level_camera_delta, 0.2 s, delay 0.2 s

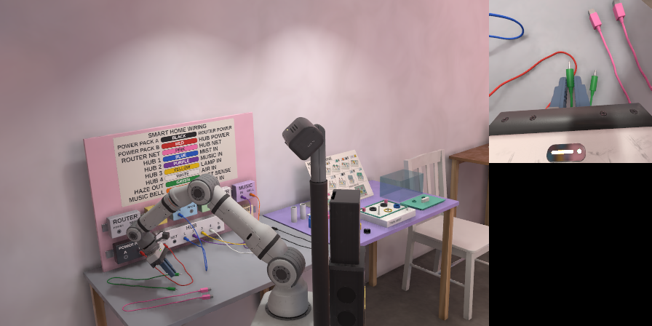R -347 877 1710, 55 84 -3, -6 0 -100, 12. Base. Camera 1691, -1 25 97, 100 6 0

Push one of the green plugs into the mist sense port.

R535423541500440501488 B500500500
